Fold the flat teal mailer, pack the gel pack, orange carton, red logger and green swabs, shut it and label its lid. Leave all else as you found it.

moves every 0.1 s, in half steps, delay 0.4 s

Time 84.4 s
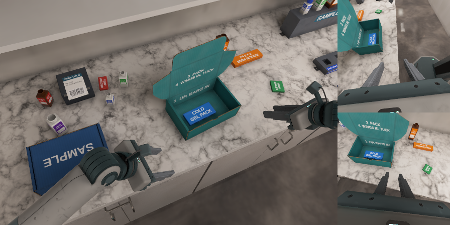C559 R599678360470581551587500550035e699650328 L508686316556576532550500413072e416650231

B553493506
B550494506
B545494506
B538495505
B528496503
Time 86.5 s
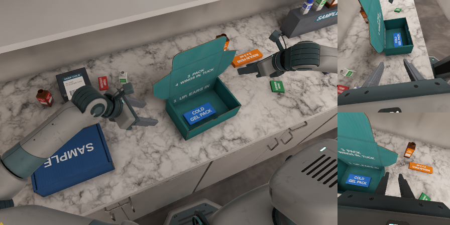C559 R584678407468581550585500553035e685650379 L495686359555576534553500415072e406650270

R527536561500452494500 L519492487
R522538559501452493500
R522536559501452493500
R524536558501452493500
R527536558501452493500
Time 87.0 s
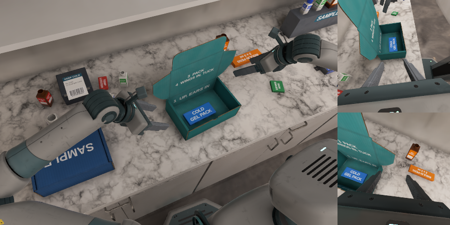C559 R587684415461583539570499572092e693655373 L505681352554577534553500415072e407647273

R527538558502452494500
R527538558501450493500
R528538559501450493500
R530538560502448491500
R530538560501448490500
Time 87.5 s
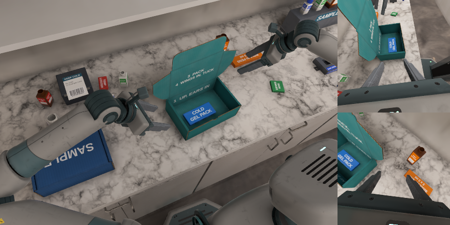C559 R591691427454585526544497590092e694658372 L505681352555576534553500415072e407647273

R531536562502446489500e441502544
R533534566502446486500
R534530567500444484500
R534526567500444482500
R536520566500444482500
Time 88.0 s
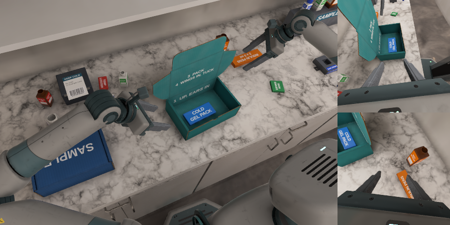C559 R597699439452587509510495599092e689661376 L505681352555576534553500415072e407647273

R532514560500450482500
R524506542499464486500
hold
hold
R504498498503498497500
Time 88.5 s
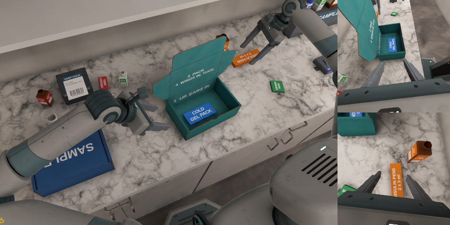C559 R604706455463592489467498594092e667659389 L505681352555577534553500415072e407647273

hold
hold
hold
hold
R501516496
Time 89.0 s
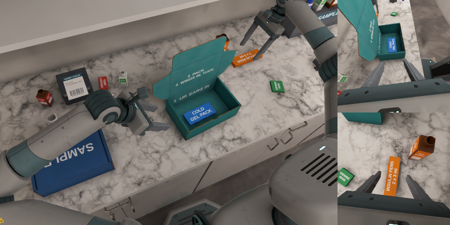C559 R607707459469594484455500589092e661658392 L505681352555576534553500415072e407647273

R501536493
R502552491500502500500
R502554491
R501538493
hold
hold
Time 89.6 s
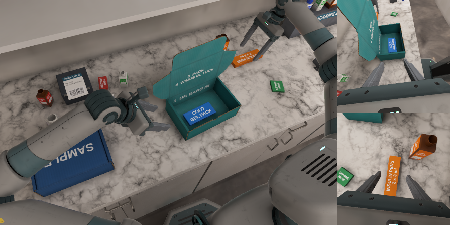C559 R607709459470594485455500589092e662659392 L505681352555576534553500415072e407647273

R500500497
hold
hold
hold
hold
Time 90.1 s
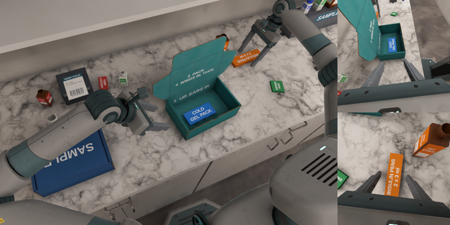C559 R607717458469594485456500590092e663663391 L505681352555576534553500415072e407647273

hold
hold
R500498500500500500460
R500498500500500500460
R501498498500500500460
R500498497
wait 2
R500490497500500500497
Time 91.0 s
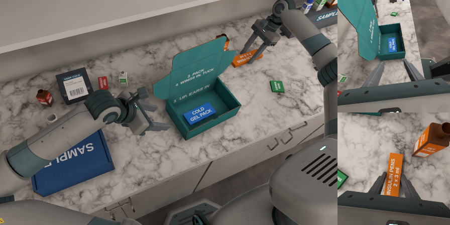C559 R607717458469594485456500590047e663663391 L505681352555576534553500415072e407647273

R500476497
R500462497
R500454497
R500458497
hold
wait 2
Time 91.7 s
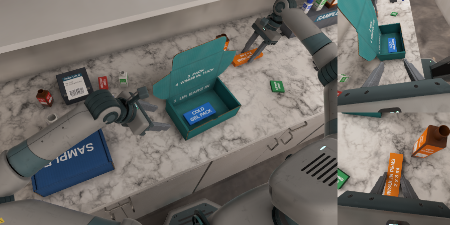C559 R607715458469594485456500590047e663662391 L505681352555576534553500415072e407647273

hold
R497488455500496503500e537498485
R493480411499494507500 Le502500504
R489472370499492510500
R485464354499490510500
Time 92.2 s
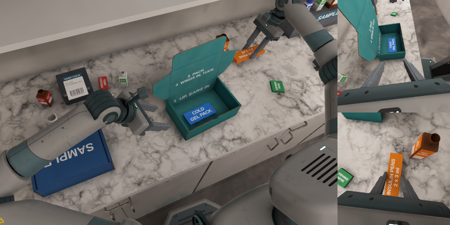C559 R607710458469594485456500590047e662660391 L505681352555576534553500415072e407647273

R477456347498490511500
R467448349496490510500
R454438356495492509500
R441432364496494507500
R425432373
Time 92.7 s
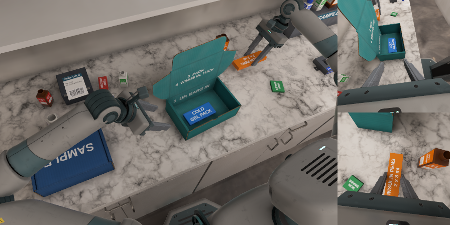C559 R605706442466593484453498588047e677660385 L505681352555576534553500415072e407646273

R413438378
R399450388500500500500
R389462393503502497500e446480538
R378476399504502495500e424478548
R375486403502502494500
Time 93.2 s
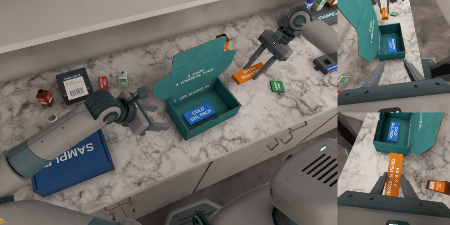C559 R596695414462591482449496586047e687659378 L505681352555576534553500415072e407646273

R372496412501502493500
R374508422499504492500
R385520437499504492500
R400532450498502493500
R427552465
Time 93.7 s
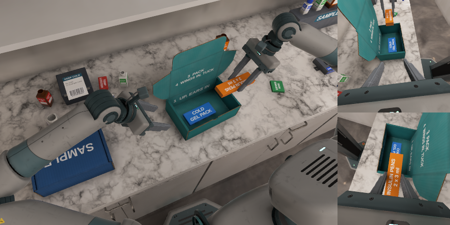C559 R573688393464592484450495586047e675654386 L505681352555576534553500415072e407647273

R450568478497500497500e448534513
R475586489e480546504
R490594494e498552499
R498586496
R501566498
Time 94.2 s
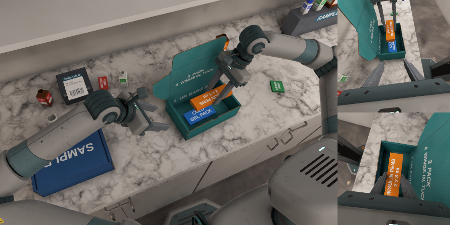C559 R551693381470594484451499587047e652654395 L505681352555576534553500415072e407647273

R501540498
R501520498
hold
hold
hold
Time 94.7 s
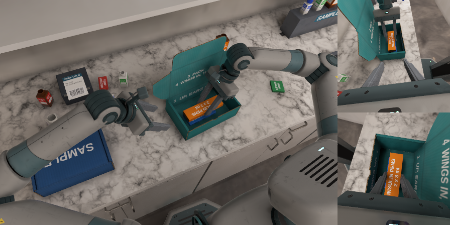C559 R547710379470594483451500587047e650663395 L505681352555576534553500415072e407647273

hold
hold
hold
R504498498
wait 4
R501498498500500500514 L465502533502502491520
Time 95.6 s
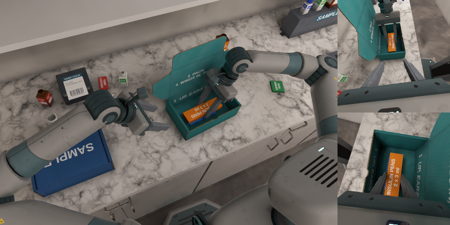C559 R547713379470594483451500587047e651665395 L505681352555576534553500415072e407647273

R501492498 L429508568506502481500e493538475
R500464500 L399512600508502475500e493550481
R500432500 L388514612510504474500e498546499
R501408498 L390512619511504478500
R508400499 L393510622509506481500
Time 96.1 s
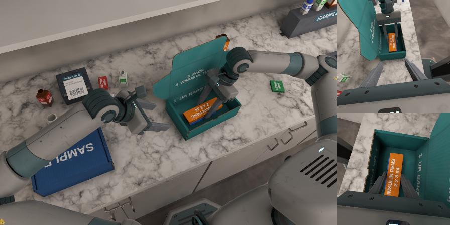C559 R548713379470594483451500587061e651665395 L503681355557575534552499415091e407647273

R524406500 L398508626506506487500
R541416502 L399508627504508493500e531524601
R567434503 L403508625501508498500e540510618
R590446504 L409510622500508503500e550498629
R615458505 L416516615498508509500e558486631
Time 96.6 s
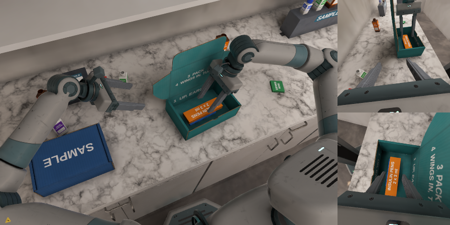C559 R548697380470594484451500587061e650656395 L478684381570562535548495412092e408658276

R632462507 L422522604495508514500
R642464508 L427532593493510523500
R639464508e615494439 L430544580489510533500
R601476503e581494454 L438560562487514545500
R557486502e545494473 L443574543485514556500
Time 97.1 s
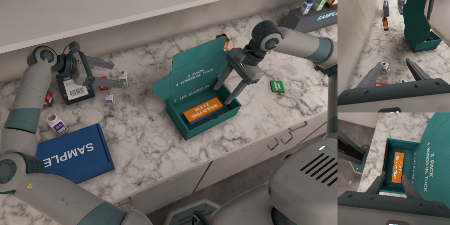C559 R563686381470594484451500587061e662651392 L460687403572562530542495410092e414659295

L450574520483516565500
L455566503482516569500
L467548487483516571500
L477530477485516566500
L487514481489510546500
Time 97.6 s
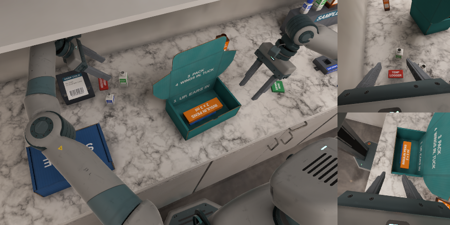C559 R585681382470594483451500587061e683650381 L446700417553583517534498406092e434651324

hold
L497502495
hold
hold
hold
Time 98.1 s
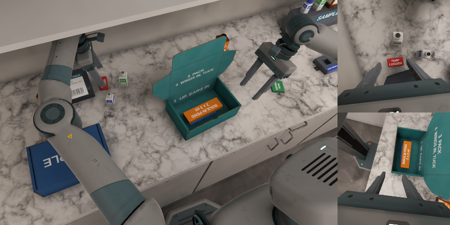C559 R585681382470594483451500587061e683649381 L441707415519598505525500403092e437646326

hold
hold
R498498496
hold
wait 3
L502516494
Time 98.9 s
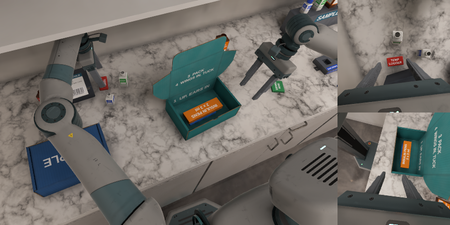C559 R585681382470594483451500587061e683649381 L441708415517598504525500403092e437646327

L505536494
L508554491
L507556492
L505540494
hold
hold
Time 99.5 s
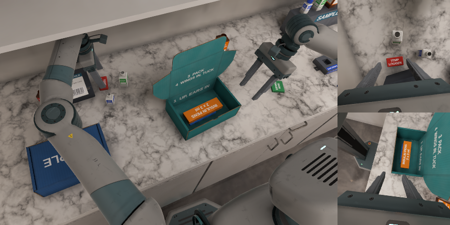C559 R585681382470594483451500587061e683649381 L441710415517598504525500403092e437647326

hold
hold
L501498496499500502474
hold
hold
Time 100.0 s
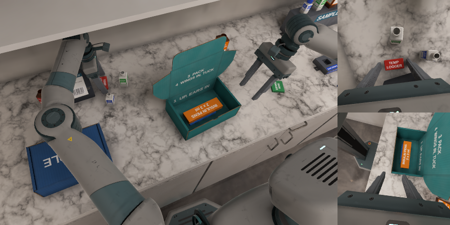C559 R585681382470594483451500587061e683649381 L442718414517598504525500403092e436652326

hold
L500490497e507490504
L500476497
L500462497
L500454497
L500460497
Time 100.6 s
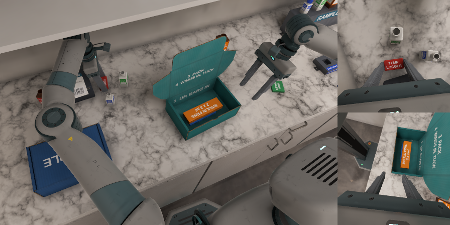C559 R585681382470594483451500587061e683649381 L442718414517599504525499403069e436651326

hold
hold
hold
hold
L507486501505496483500
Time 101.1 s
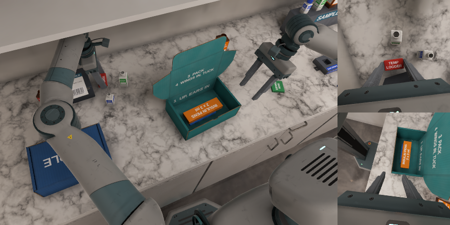C559 R585681382470594483451500587061e683649381 L442711414517598504525500403069e436647326

L513474503509492465500
L517456502514488448500
L518442497516486439500
L524424484518484434500
L532414467517482432500e442532433
L544416443514482438500e424532402
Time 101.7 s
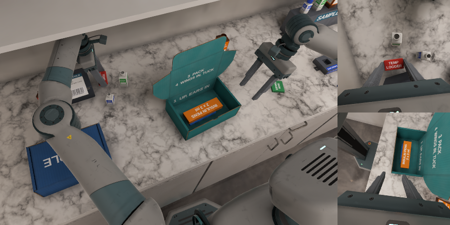C559 R585681382470594483451500587061e683649381 L443709415524597506527499404069e436648325

L557426420511484448500
L574446400508488464500
L585466388503490479500
L595482379499492489500
L604494373497494497500e453502384
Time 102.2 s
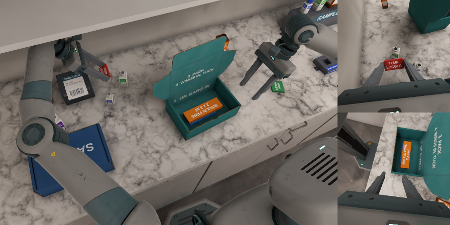C559 R585681382470594483451500587061e683649381 L449695411560577521537496407069e425653314

L610500368496496505500
L613502368494496510500
L618502372491496516500
L621500377489498522500
L627496388486498528500e503450508
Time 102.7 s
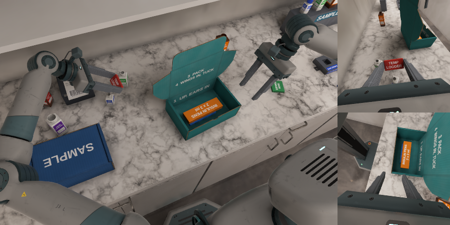C559 R585681382470594483451500587061e683649381 L465688390569566529544493410069e411658287

L631494405487498533500
L640494431486498538500
L645496462484498542500
L648500502484500542500
L645506531484500542500e630408710
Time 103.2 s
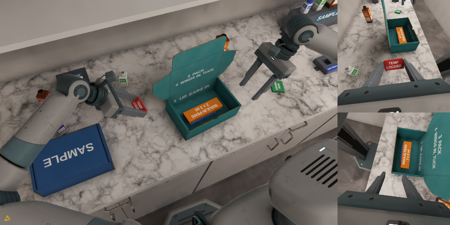C559 R585681382470594483451500587061e682650381 L491688364558577526548493413069e408650276

L636510558484500539500e652416700
L622516567487500536500
L598528564489500530500
L573542556490500523500
L545564537
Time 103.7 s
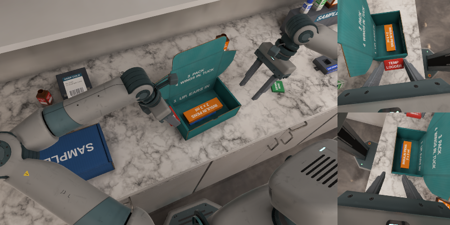C559 R585681382470594483451500587061e682650381 L517688360536591518550497413069e421637304

L524582521496500507500
L509584508
L502570501
L500544497
L500522497
